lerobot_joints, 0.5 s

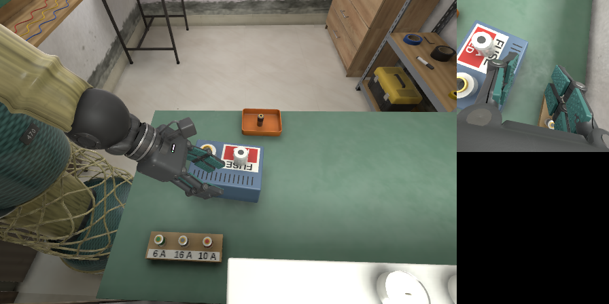R joints 162 -8 6 127 7 5 2, 715 -136 199, 64 1 -77, 1 -100 0, 52. Torso joints 527. Camera 773 -338 599, -5 56 -83, 100 5 -3
{"j1.pos": 161.7, "j2.pos": -7.8, "j3.pos": 6.3, "j4.pos": 126.6, "j5.pos": 7.3, "j6.pos": 4.9, "j7.pos": 2.4, "grip.pos": 46, "t1.pos": 527.3}

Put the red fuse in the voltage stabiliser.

{"j1.pos": 155.2, "j2.pos": -7.7, "j3.pos": 0.1, "j4.pos": 132.7, "j5.pos": 9.8, "j6.pos": 16.1, "j7.pos": 4.6, "grip.pos": 46, "t1.pos": 527.4}
